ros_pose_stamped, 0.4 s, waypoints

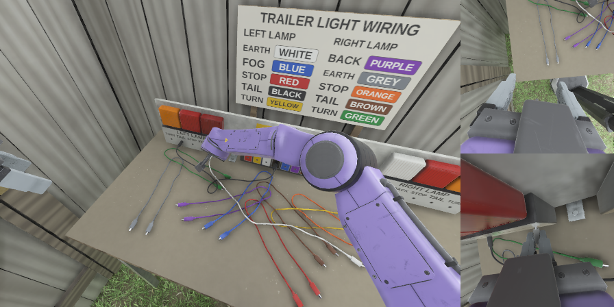R 675 72 59, 57 18 -80, -29 -87 -40, 11. L 369 407 305, 32 -21 -92, -54 -84 0, 80. Base. Head 0 46. Camera 123 2 627, 69 0 -72, 1 -100 0
right_pose: {position: {x: 0.6751, y: 0.0719, z: 0.0588}, orientation: {x: -0.927, y: 0.202, z: -0.276, w: 0.156}}
right_gripper: {position: 0.0112}
left_pose: {position: {x: 0.3693, y: 0.4073, z: 0.3046}, orientation: {x: 0.940, y: -0.279, z: 0.187, w: 0.055}}
left_gripper: {position: 0.0801}
base: {forward: 0.0000, left: 0.0000, turn_left: 0.000}
head: {pan: 0.008, tilt: 0.809}

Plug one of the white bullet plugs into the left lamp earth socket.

right_pose: {position: {x: 0.6802, y: 0.0682, z: 0.0596}, orientation: {x: -0.926, y: 0.201, z: -0.280, w: 0.157}}
right_gripper: {position: 0.0001}
left_pose: {position: {x: 0.3752, y: 0.4061, z: 0.3029}, orientation: {x: 0.941, y: -0.278, z: 0.182, w: 0.055}}
base: {forward: 0.0006, left: 0.0000, turn_left: -0.001}
head: {pan: 0.005, tilt: 0.809}
